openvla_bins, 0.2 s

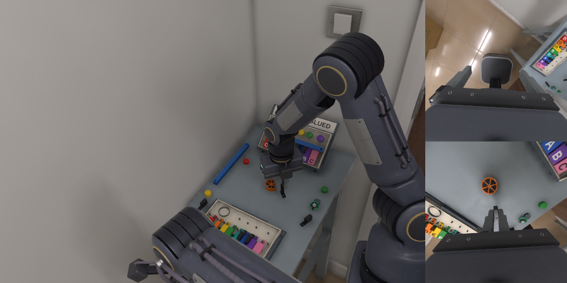R 202 129 1064, 13 73 67, 97 -24 8, 9. L -9 293 629, 12 73 68, 13 -69 72, 110. Base. Camera 901, -12 -73 -68

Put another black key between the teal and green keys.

109 140 118 119 72 78 1 128 128 128 128 128 128 255 128 128 128
